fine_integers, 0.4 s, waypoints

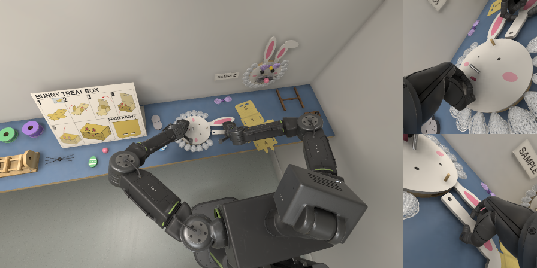R 512 -55 3, 2 -4 -100, 100 -1 2, 10, tips 16 23 90, 15 54 92, 5 37 53, -8 36 47, -18 35 43. L 553 160 15, 1 -1 -100, -85 53 -2, 0, tips 13 -35 89, 16 -42 90, 6 -38 53, -8 -36 47, -18 -35 43. Base. Camera 99 236 1019, 38 -14 -91, -21 -98 7
51179,-5526,340,21980,21844,-189,972,1634,2330,9020,1451,5377,9189,526,3747,5321,-824,3615,4680,-1839,3504,4259,55296,15993,1493,-15265,27359,-198,0,1326,-3459,8912,1639,-4185,9021,564,-3789,5251,-815,-3602,4723,-1845,-3526,4304,0,0,0

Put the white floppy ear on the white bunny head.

51222,-5330,-60,21372,22284,-23,0,1604,3415,8520,1672,4157,8502,526,3748,5313,-830,3629,4656,-1782,3414,4340,55298,16010,879,-15239,27452,-10,0,1678,-4910,8013,1989,-2886,8121,565,-3888,5039,-913,-3698,4487,-1788,-3512,4250,-29,-78,0
